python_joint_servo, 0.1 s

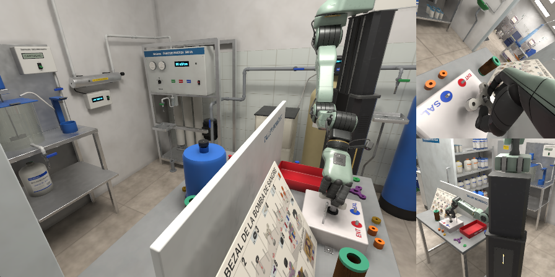R joints -73 27 80 -9 -69 0, 303 645 110, 15 -4 -99, 34 94 1, 15, tips 23 32 129, 24 78 131, 8 54 75, -14 52 67. Torso joints 705. Base. Camera 670 1204 576, 4 -92 -38, -100 -3 -5
arm.servo_j([-1.268, 0.473, 1.393, -0.158, -1.210, -0.003])
arm.gripper.move(0.015)
arm.move_thumb(0.023, 0.032, 0.129)
arm.move_index(0.024, 0.078, 0.131)
arm.move_middle(0.008, 0.054, 0.075)
arm.move_ring(-0.014, 0.052, 0.067)
torso.move(0.705)
base.move(0.000, 0.000, 0.000)

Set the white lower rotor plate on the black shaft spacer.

arm.servo_j([-1.269, 0.468, 1.362, -0.160, -1.174, 0.004])
arm.gripper.move(0.000)
arm.move_thumb(0.023, 0.039, 0.126)
arm.move_index(0.025, 0.069, 0.127)
arm.move_middle(0.008, 0.053, 0.076)
arm.move_ring(-0.014, 0.052, 0.068)
base.move(0.000, 0.000, -0.001)
